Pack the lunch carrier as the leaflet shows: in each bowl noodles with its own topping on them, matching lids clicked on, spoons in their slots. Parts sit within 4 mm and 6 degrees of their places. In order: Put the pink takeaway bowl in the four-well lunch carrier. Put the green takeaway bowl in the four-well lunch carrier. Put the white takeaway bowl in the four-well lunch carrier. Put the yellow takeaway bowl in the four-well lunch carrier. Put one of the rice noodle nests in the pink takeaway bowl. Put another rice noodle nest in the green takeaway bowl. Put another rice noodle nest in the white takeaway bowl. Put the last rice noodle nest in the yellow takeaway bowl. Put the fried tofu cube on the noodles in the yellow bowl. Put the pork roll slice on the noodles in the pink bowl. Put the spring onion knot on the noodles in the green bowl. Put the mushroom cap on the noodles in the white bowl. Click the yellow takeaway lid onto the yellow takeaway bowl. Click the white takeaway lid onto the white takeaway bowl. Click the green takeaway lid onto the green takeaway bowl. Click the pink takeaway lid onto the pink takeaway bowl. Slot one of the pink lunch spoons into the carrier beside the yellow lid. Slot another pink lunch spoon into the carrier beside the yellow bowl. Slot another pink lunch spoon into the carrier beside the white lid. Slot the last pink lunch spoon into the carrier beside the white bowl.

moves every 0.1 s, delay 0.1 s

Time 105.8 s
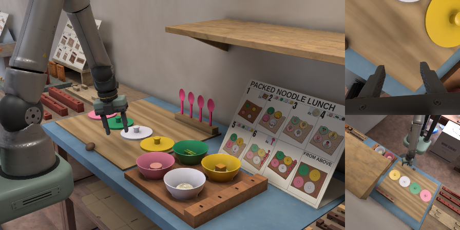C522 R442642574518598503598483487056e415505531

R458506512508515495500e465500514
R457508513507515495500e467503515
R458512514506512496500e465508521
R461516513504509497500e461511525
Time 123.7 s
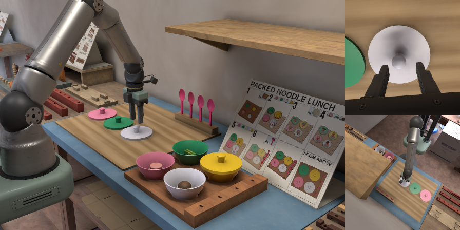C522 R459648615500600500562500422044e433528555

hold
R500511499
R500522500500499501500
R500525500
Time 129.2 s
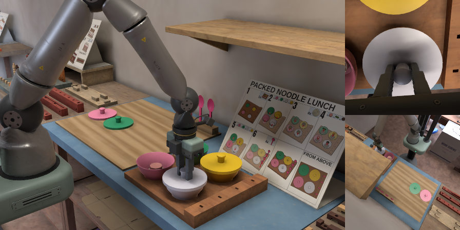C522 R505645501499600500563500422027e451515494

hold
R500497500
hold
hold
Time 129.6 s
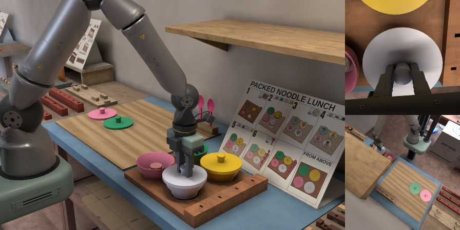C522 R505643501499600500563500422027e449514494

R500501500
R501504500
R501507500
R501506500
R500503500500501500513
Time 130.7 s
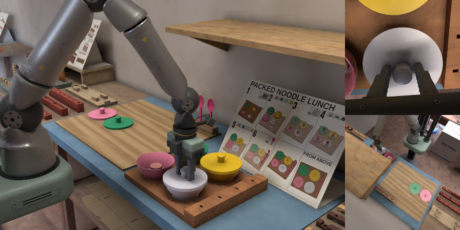C522 R505646501499600500562500422040e451515494

R500477501
R496471507
R493473516500500500504
R486480530
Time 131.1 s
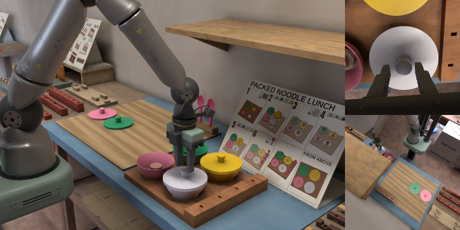C522 R504636503500600500562500422040e443509496

R480489541
R477496546
R477500547
R477501547
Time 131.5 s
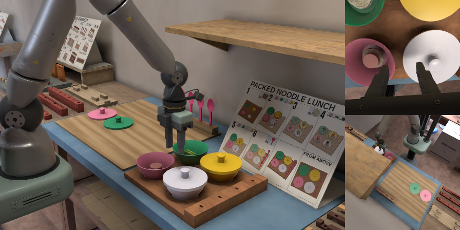C522 R494632524500600500562500422044e437506503

R477503548
R477503548
R477504547
R477504547
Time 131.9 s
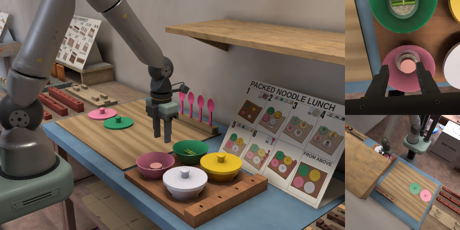C522 R485633542500600500562500422044e434506512

R477504547
R477504547
R477504547
R477504547
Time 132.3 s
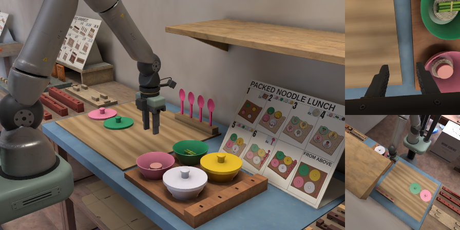C522 R474635566500600500562500422044e433509522

R477503548
R477504548
R477504547
R477504547
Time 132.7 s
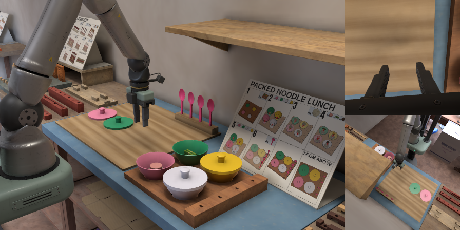C522 R464637587500600500562500422044e431512534

R477504547e498512525
R477504547e498513526
R477504547e495515527
R477504547e493517528
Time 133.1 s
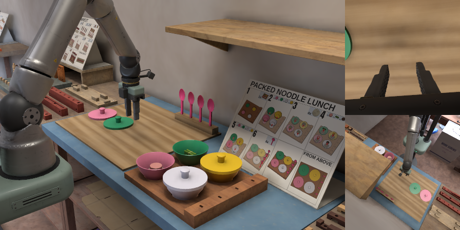C522 R453638608500600500562500422044e430519546

R477505547e493518528
R477506547
R478508547
R479512544
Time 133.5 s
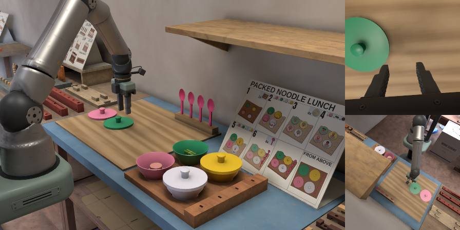C522 R444640627500600500562500422044e427528559

R480516540
R485517530
R491515519
R497509508
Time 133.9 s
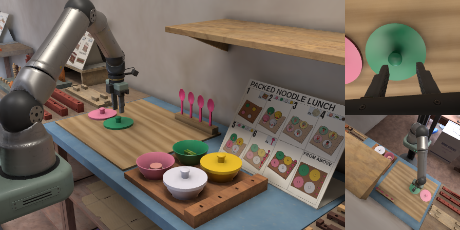C522 R437648643500600500562500422044e424538569

R499503502
hold
hold
R500511500
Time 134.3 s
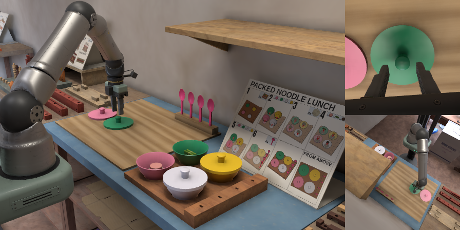C522 R436649643500600500562500422044e424539570

R500522500500500499500
R500525500
R500520500
R500512500
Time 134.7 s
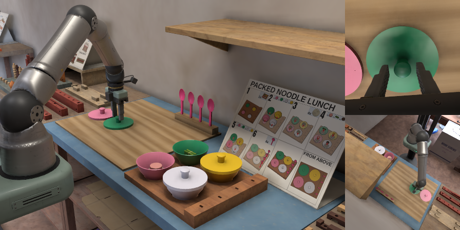C522 R436658643501600500562500422044e424544573

hold
R500500500
R500500500500500500460
R500500500500500500460
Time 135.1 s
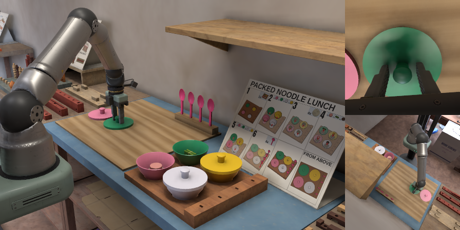C522 R436659643501600500562500422044e424544573

R500500500500500500467
hold
hold
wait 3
R501489499
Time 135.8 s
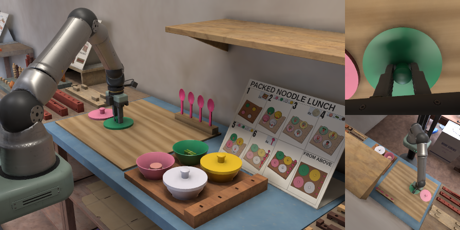C522 R436659643501600500562500422027e424544573

R504478495
R514472484
R524474473
R530478465
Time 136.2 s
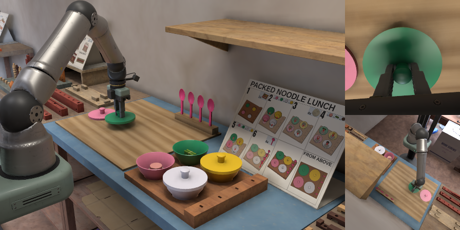C522 R442648637501600500562500422027e426535566

R532483462
R534486461
R535487461
R535489460
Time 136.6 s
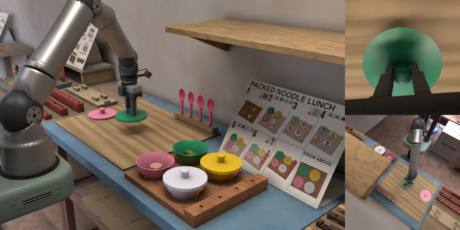C522 R457642619501600500562500422027e432526554

R534490460
R534489460
R534489461e514489472
R534490460
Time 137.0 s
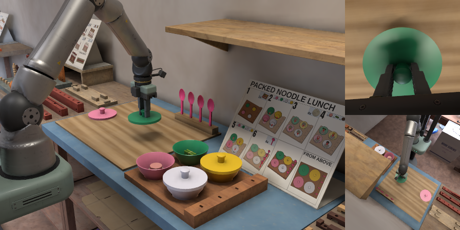C522 R472637602501600500562500422027e438520541

R534491459
R533492459
R533493458
R532495457
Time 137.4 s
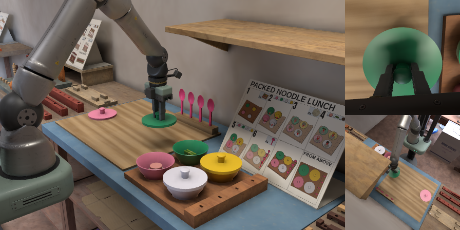C522 R487634583500600500562500422027e442516530

R532497458
R533500459
R534503459
R532510461
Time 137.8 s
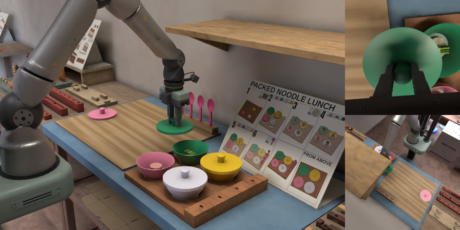C522 R503634562500600500562500422027e447516521

R528516465
R521518474
R513516484
R505510494
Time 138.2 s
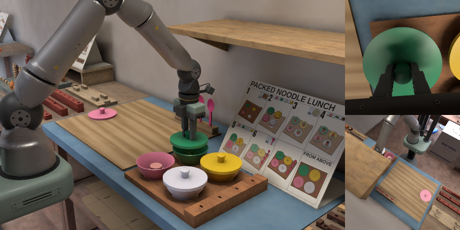C522 R511641553500600500562500422027e454521517

R501503499
hold
R500500500
R500501500
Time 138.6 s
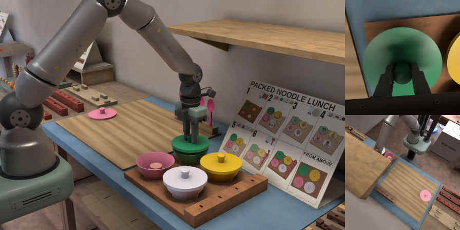C522 R511642552501600500562499422027e455521518

R500507500
R500513500
R500513500
R500510500501500500500
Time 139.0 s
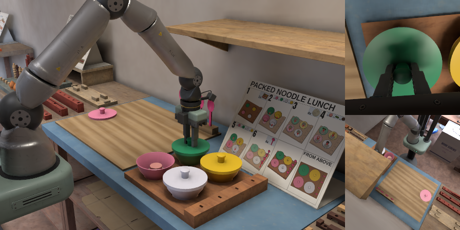C522 R511645552500600500562499422027e457523518

R500510500
R499512500
hold
hold
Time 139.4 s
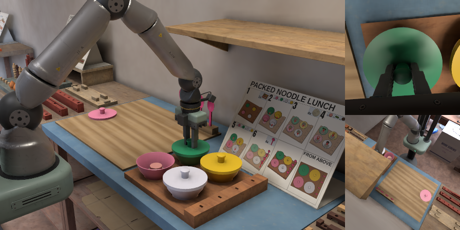C522 R511646552501600501562500422027e457523518

R499505499
R499499499
R499495500
R500491500
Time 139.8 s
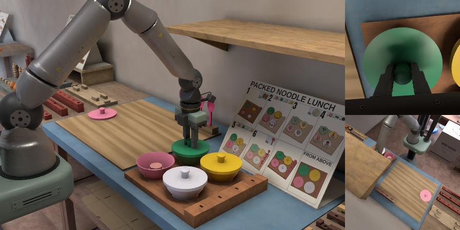C522 R511645552500600500562500422027e457523518

R501492500
R500497500
hold
hold
R501504500
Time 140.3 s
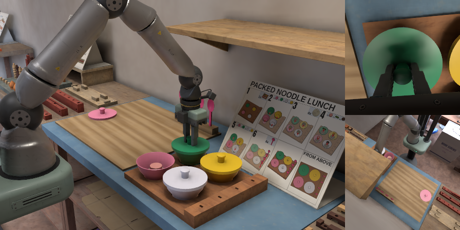C522 R511643552500600500562500422027e456522518

R501507500
R500506500501500499500
R500502500501500499513
R500500500500500500500
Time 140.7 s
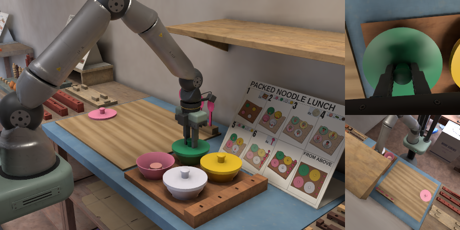C522 R511646552501600501562500422027e457523518

hold
hold
hold
hold
R500489500
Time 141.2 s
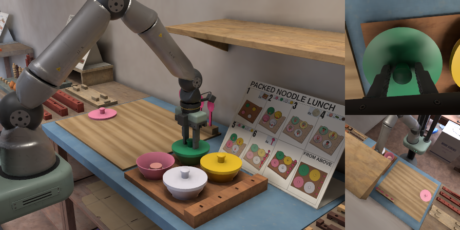C522 R511646552501600501562500422040e457523518

R499477501
R495471507
R489473515500500500504
R478481527
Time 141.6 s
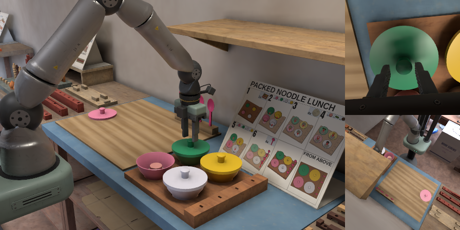C522 R510636554501600501562500422040e450517517

R470490537
R466497542
R465500542
R466501543
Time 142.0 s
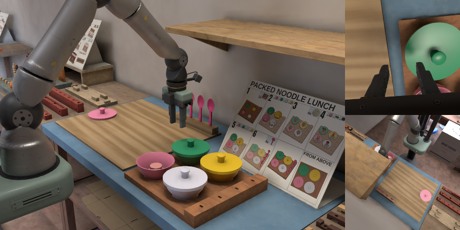C522 R496632571501600501562500422044e443515525

R466501543
R466501543e492504519
R466501543
R466503543
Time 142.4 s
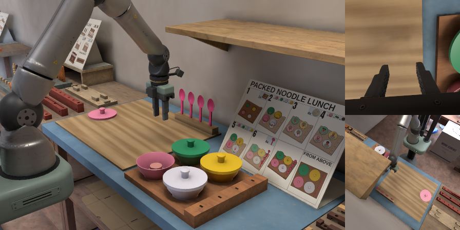C522 R481632590501600501562500422044e439517534

R465504543
R465504542
R465504542499500501500
R465505542
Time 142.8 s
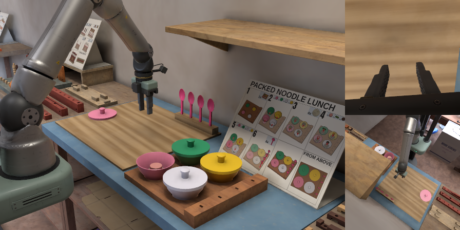C522 R464634611501600500562500422044e434521546

R465506542
R465505542
R465505542
R465505542
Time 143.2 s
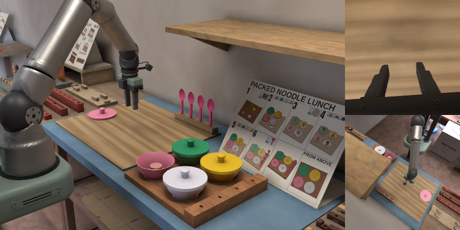C522 R450636628500600500562500422044e428528558

R465505541
R465506542
R465506542
R465507542
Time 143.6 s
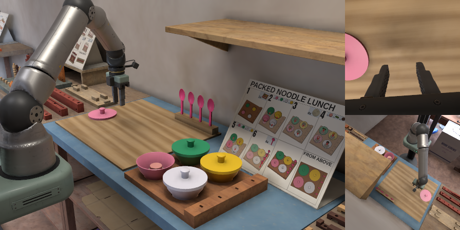C522 R435639646500600500562500422044e421538570

R465509541
R466513540
R469516537
R478517527
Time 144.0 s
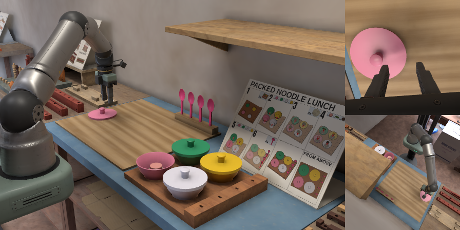C522 R420643664500600500562500422044e412554582

R487516517
R494510508
hold
hold
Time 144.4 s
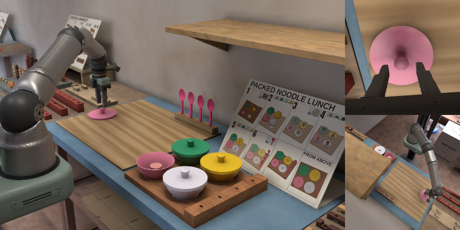C522 R414649671500600500562500422044e410562585

hold
R500511501
R499522501
R499525501
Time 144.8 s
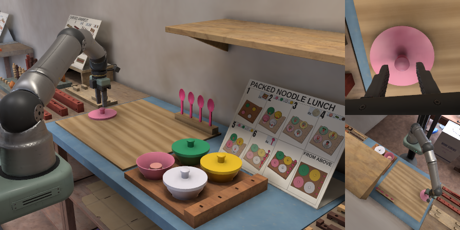C522 R414654671500600500562500422044e410564586

R500520500
R500511500
R500504500
hold
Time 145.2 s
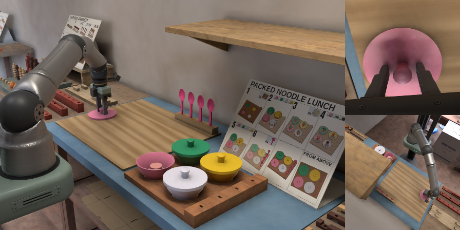C522 R414659671500600500562500422044e410568587

R500500500500500501460
R500500500500500501460
R500500500500500500460
R500500500
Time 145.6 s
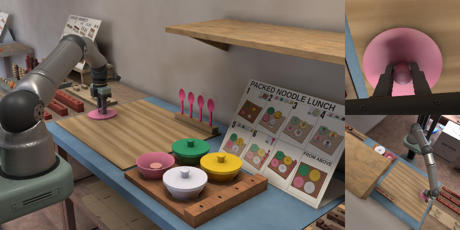C522 R414659671500600500562500422027e410568587

hold
hold
R501489498
R503478493
R510474480
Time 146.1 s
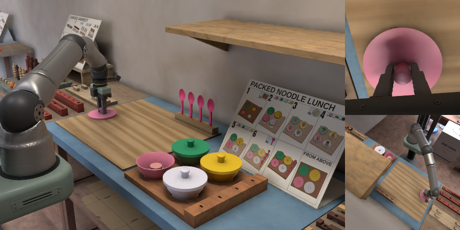C522 R415654670500600500562501422027e411563585

R516477466
R521481457e519452474
R522487453
R523491452
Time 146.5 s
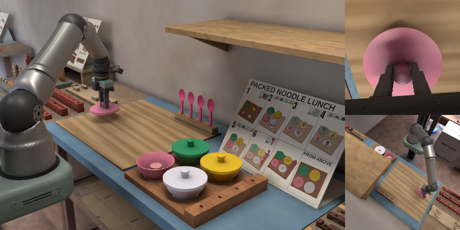C522 R422647655500600501562501422027e417542574

R524492451
R524494451
R524494452
R523494452
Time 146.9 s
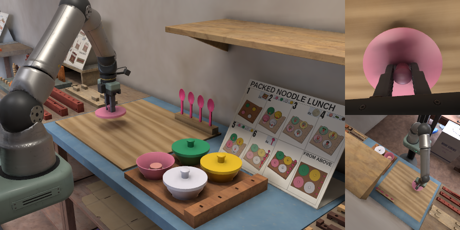C522 R432644633500600501562501422027e423528561

R523494451
R523494451
R524494452
R524495452
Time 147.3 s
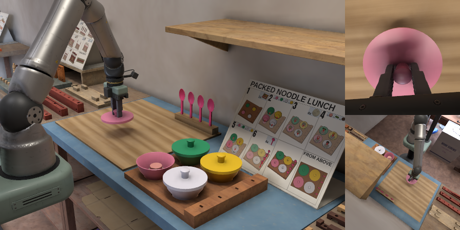C522 R444641609500600501562501422027e426518547

R524495452
R523494451
R523494451
R524494451
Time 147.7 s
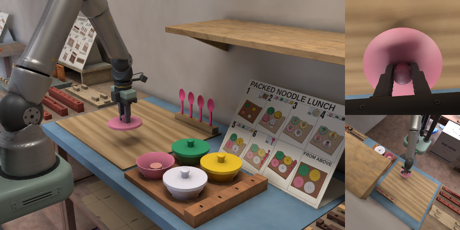C522 R453639590500600501562501422027e429511534

R524495452
R523495452
R523495451
R524495451
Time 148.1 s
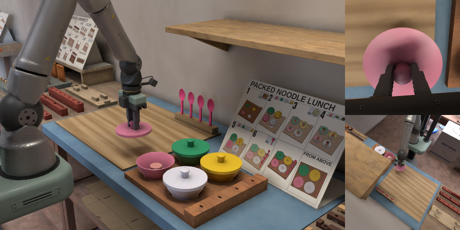C522 R465636565500600500562501422027e429507521

R524496451
R524497452
R524499452
R522505453
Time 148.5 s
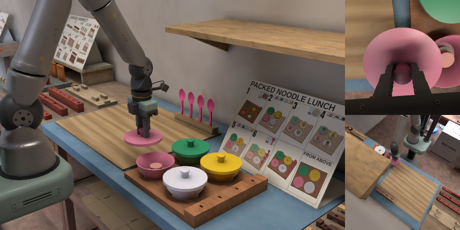C522 R474635547500600500562501422027e431505511

R520510457
R515514469
R509515482
R504510492
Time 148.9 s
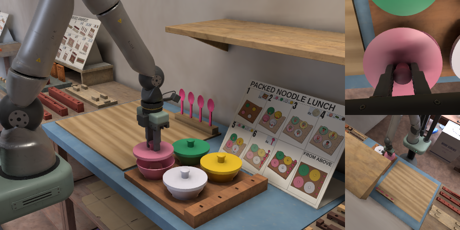C522 R481640530499600500562501422027e437507507

hold
hold
hold
R501507500
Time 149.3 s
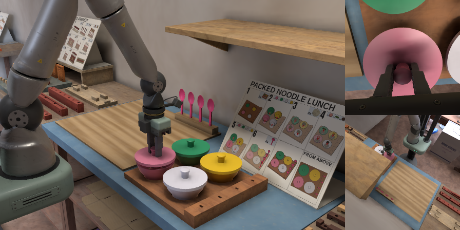C522 R482641529499600500562500422027e437507507

R502513500
R501514501
R500510501
R499509500
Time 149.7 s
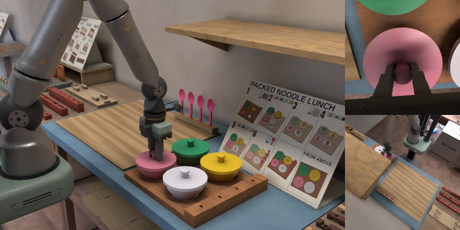C522 R483646529500600500562500422027e441509509

R500511500
hold
hold
R499505500
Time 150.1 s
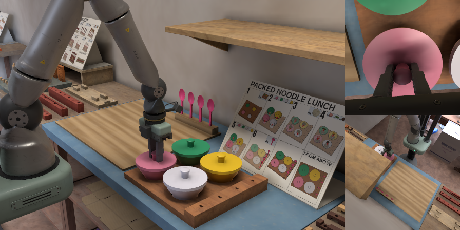C522 R483646529500600500562500422027e442510509

R499499500
R499494500
R499491500e496496493
R500493501e497497494
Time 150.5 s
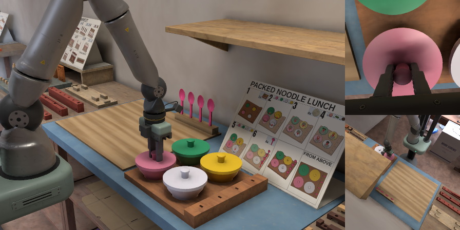C522 R482644529499600500562500422027e440509507

R501497500e499499498
hold
hold
R500504500
